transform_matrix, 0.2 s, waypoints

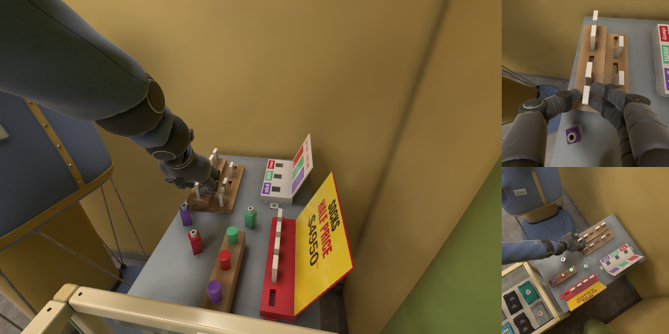R 475 163 934, -24 53 -81, 95 29 -9, 16, tips 0 -20 177, 15 19 178, -15 18 178. Camera 792 -250 1308, -30 78 -54, 94 35 -2
matrix: -0.183 0.954 -0.239 0.475 0.798 0.286 0.531 0.163 0.575 -0.094 -0.813 0.934; gripper: 0.016; thumb: 0.000 -0.020 0.177; index: 0.015 0.019 0.178; middle: -0.015 0.018 0.178

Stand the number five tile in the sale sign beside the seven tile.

matrix: -0.177 0.956 -0.233 0.475 0.800 0.277 0.532 0.161 0.573 -0.092 -0.814 0.930; gripper: 0.015; thumb: 0.000 -0.019 0.176; index: 0.015 0.018 0.178
